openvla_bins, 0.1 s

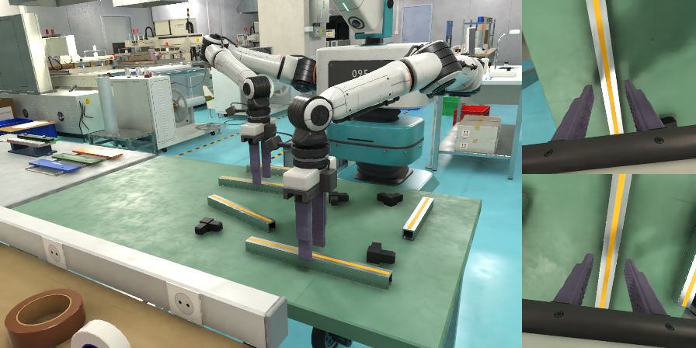R 2 8 1193, 5 95 32, 48 -30 82, 49. L 99 139 778, 6 95 31, 53 -29 79, 49. Base. Camera 425, -5 -95 -31

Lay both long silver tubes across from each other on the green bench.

128 134 130 128 128 128 98 128 134 130 128 128 128 98 128 128 128
